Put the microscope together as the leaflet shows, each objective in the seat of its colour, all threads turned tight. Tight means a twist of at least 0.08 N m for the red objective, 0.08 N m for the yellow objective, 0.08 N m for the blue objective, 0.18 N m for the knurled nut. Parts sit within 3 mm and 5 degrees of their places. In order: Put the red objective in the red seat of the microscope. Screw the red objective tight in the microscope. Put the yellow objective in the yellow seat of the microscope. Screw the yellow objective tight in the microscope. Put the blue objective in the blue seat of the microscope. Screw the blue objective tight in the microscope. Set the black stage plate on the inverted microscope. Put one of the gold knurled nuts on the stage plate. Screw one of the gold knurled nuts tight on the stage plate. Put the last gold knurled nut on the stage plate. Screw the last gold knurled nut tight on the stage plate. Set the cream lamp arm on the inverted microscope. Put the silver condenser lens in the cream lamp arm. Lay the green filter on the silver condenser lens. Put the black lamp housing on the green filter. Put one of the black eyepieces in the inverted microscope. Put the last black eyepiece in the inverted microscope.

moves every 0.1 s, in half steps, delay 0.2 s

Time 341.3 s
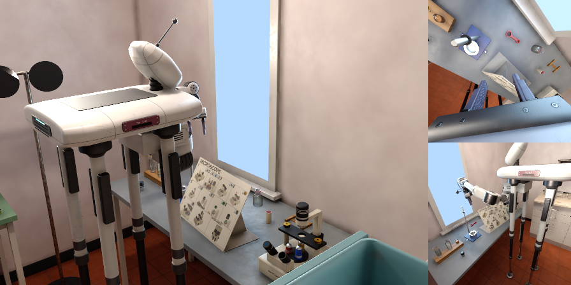C520 R467668760511598485599489503055e392635715

R375478554496484501500
R375480554497484503500
R375482554497484503500
R376480553496484501500
R375482554496484501500e511476500
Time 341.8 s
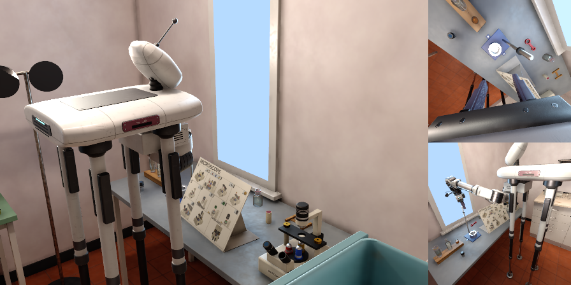C520 R433662775513598483598490519055e387632707

R375486554497484503500e519474510
R376496553496484504500e523488519
R383514551496484504500
R396542547496484504500
R416574538496484504500
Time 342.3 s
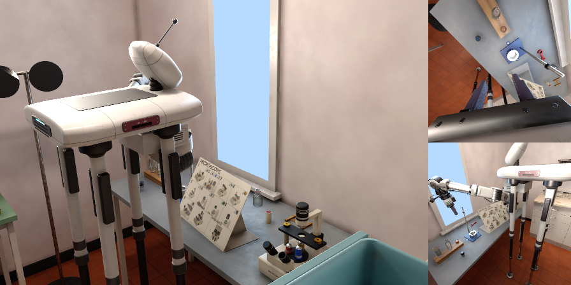C520 R405660786515597481594492532055e391629711

R440602528496484501500
R463622518496484501500e489546509
R482632510494486503500e486546500
R494636503496486504500
R501638501497484503500
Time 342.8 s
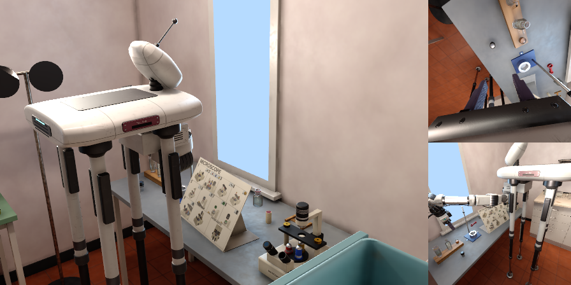C520 R391685793516596479589495545055e390640716

R500640500496484501500
R500636500496484501500
R503634500496486501500
R501622499496488501500
R500606500497490503500
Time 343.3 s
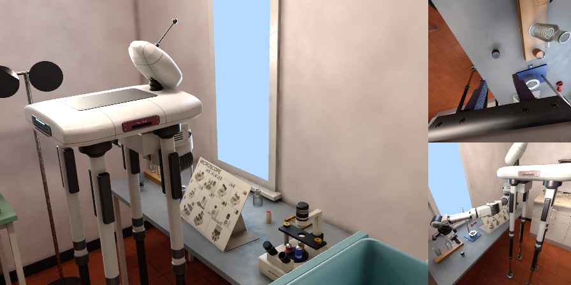C520 R391720793517596477583498556055e387656716

R500576500499494501500
R500548500
R500522500
hold
hold
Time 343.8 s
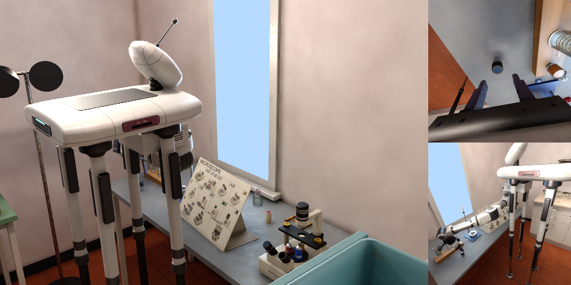C520 R391737793518595476580500560055e389666718

hold
R500504500500498500500
R499512499
R500524497
R499534496500500500486
R500542494
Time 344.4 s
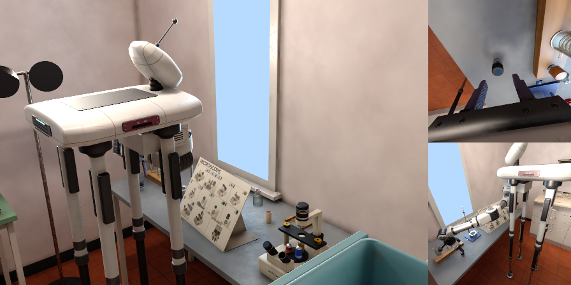C520 R391740792518595476579500561055e389667718

R500546494
R501540499501500501500
R500530500
R500518500
R500512500
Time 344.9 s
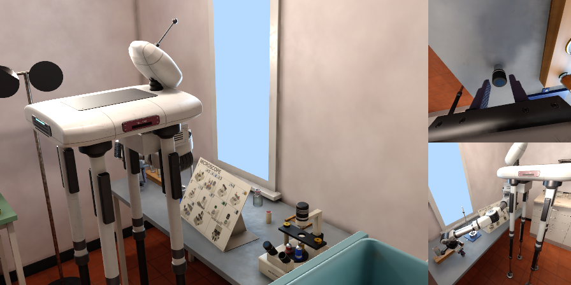C520 R391749792518596477579500561041e389672718

hold
hold
hold
R499500499500500500483
hold
R500500500
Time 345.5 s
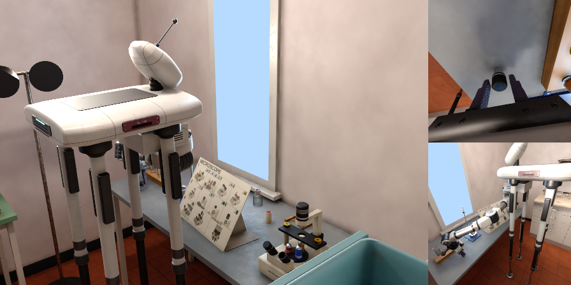C520 R391751792518596477579500561041e390672718

hold
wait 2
R500498500
R500492500500500500493
R500480500500500500504
R501454501
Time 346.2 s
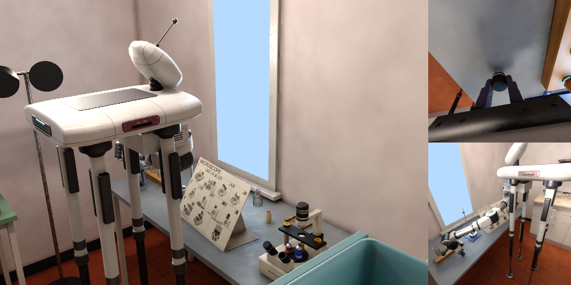C520 R391751792518596477579500561029e390672718

R501426504
R506396508
R511378511
R520370514499502499500
R531368514500508497500
